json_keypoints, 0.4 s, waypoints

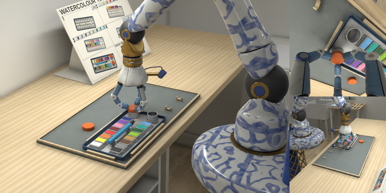R 468 -30 40, 0 0 -100, -1 100 0, 30, tips 0 -24 133, 19 11 132, -19 11 132. Base. Camera -178 1164 716, 41 -81 -42, -89 -45 0
{"arm": {"points": [468.3, -29.9, 160.4, 468.1, -55.1, 40.5, 467.6, -5.6, 40.3], "thumb": [0.0, -23.6, 132.5], "index": [19.3, 11.5, 132.2], "middle": [-19.1, 11.2, 132.2]}, "base": [0.0, 0.0, 0.000]}

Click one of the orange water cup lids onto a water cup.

{"arm": {"points": [468.9, -29.9, 160.4, 468.2, -56.4, 40.5, 467.6, -4.4, 40.3], "thumb": [0.0, -25.7, 132.8], "index": [20.3, 12.4, 132.4], "middle": [-20.1, 12.2, 132.4]}, "base": [0.5, 0.1, 0.000]}
